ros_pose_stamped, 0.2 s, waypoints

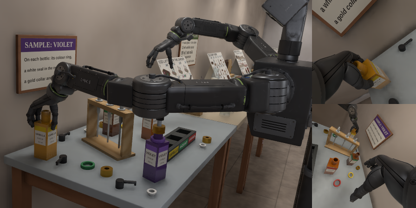R 551 -141 1084, 0 0 -100, 67 74 0, 81, tips 13 -10 103, 18 89 104, 3 90 105, -11 90 102, -24 88 86. L 703 356 909, 0 0 -100, -100 -9 0, 45, tips 13 -10 104, 18 -68 105, 3 -68 105, -11 -69 102, -23 -65 92. Base. Camera -18 1077 1249, 41 -88 -24, -89 -44 9
right_pose: {position: {x: 0.5506, y: -0.1410, z: 1.0839}, orientation: {x: -0.362, y: -0.932, z: 0.001, w: 0.002}}
right_gripper: {position: 0.0806}
right_thumb: {thumb_x: 0.0126, thumb_y: -0.0104, thumb_z: 0.1033}
right_index: {index_x: 0.0177, index_y: 0.0890, index_z: 0.1042}
right_middle: {middle_x: 0.0033, middle_y: 0.0897, middle_z: 0.1053}
right_ring: {ring_x: -0.0105, ring_y: 0.0900, ring_z: 0.1021}
right_little: {little_x: -0.0237, little_y: 0.0879, little_z: 0.0857}
left_pose: {position: {x: 0.7026, y: 0.3561, z: 0.9095}, orientation: {x: 0.740, y: -0.673, z: 0.001, w: 0.000}}
left_gripper: {position: 0.0451}
left_thumb: {thumb_x: 0.0127, thumb_y: -0.0104, thumb_z: 0.1044}
left_index: {index_x: 0.0179, index_y: -0.0676, index_z: 0.1052}
left_middle: {middle_x: 0.0034, middle_y: -0.0685, middle_z: 0.1048}
left_ring: {ring_x: -0.0105, ring_y: -0.0686, ring_z: 0.1023}
left_little: {little_x: -0.0229, little_y: -0.0650, little_z: 0.0917}
base: {forward: 0.0000, left: 0.0000, turn_left: 0.000}

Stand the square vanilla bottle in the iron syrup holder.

right_pose: {position: {x: 0.5508, y: -0.1410, z: 1.0839}, orientation: {x: -0.362, y: -0.932, z: 0.002, w: 0.002}}
right_thumb: {thumb_x: 0.0125, thumb_y: -0.0103, thumb_z: 0.1033}
right_index: {index_x: 0.0178, index_y: 0.0890, index_z: 0.1043}
right_middle: {middle_x: 0.0033, middle_y: 0.0896, middle_z: 0.1053}
right_ring: {ring_x: -0.0106, ring_y: 0.0899, ring_z: 0.1022}
right_little: {little_x: -0.0237, little_y: 0.0878, little_z: 0.0858}
left_pose: {position: {x: 0.7032, y: 0.3556, z: 0.9223}, orientation: {x: 0.740, y: -0.673, z: 0.000, w: 0.001}}
left_gripper: {position: 0.0301}
left_thumb: {thumb_x: 0.0147, thumb_y: -0.0354, thumb_z: 0.0993}
left_index: {index_x: 0.0169, index_y: -0.0526, index_z: 0.1032}
left_middle: {middle_x: 0.0034, middle_y: -0.0595, middle_z: 0.1038}
left_ring: {ring_x: -0.0105, ring_y: -0.0652, ring_z: 0.1022}
left_little: {little_x: -0.0229, little_y: -0.0630, little_z: 0.0917}
base: {forward: 0.0001, left: 0.0001, turn_left: 0.000}
